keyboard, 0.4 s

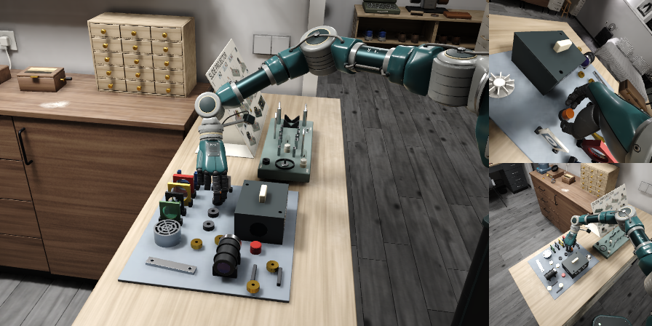R -55 656 1010, -1 100 0, 12 0 -99, 32, tips 15 24 124, 24 70 125, 7 70 125, -10 40 66, -21 39 60. Base. Camera 695, 1 49 87, 100 -2 0

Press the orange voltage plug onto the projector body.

> f1 x7 thumb 0 5 0 index 0 -4 0 middle 0 -5 0
